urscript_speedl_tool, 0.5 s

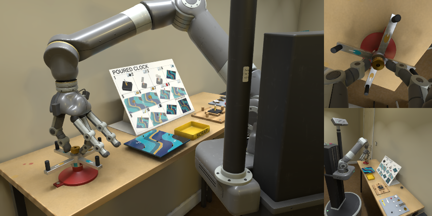R -272 355 768, 0 100 0, 95 0 -33, 32, tips 0 -28 176, 30 126 155, 0 27 178, -30 123 159. Base. Camera 1315, -1 30 95, 100 2 0

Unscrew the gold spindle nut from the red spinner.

speedl(in_tool([-0.001, 0.000, 0.000, -0.01, 0.00, 1.83]), a=5)
rq_move(183)
set_thumb([0.000, -0.002, 0.001])
set_index([0.000, -0.003, 0.003])
set_middle([0.000, 0.000, 0.000])
set_ring([0.000, 0.003, -0.004])
set_base([0.000, 0.000, 0.000])
